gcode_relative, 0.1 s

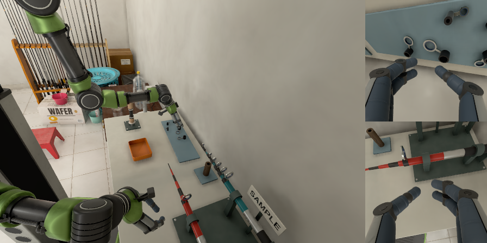R 483 -180 176, 61 16 -78, 29 -96 3, 19, tips 0 -18 145, 12 18 147, -12 18 147. L 554 414 68, 49 -22 -84, -9 95 -30, 31, tips 0 24 145, 12 -24 147, -12 -23 147. Base. Camera 512 -446 747, 5 79 -61, 100 0 9

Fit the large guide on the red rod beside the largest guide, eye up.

T1 G91 G1 X0.0 Y0.0 Z0.0 A0.0 B0.0 C0.0 S18.4
T2 G91 G1 X-0.4 Y2.2 Z-3.7 A0.0 B0.0 C0.0 S30.6
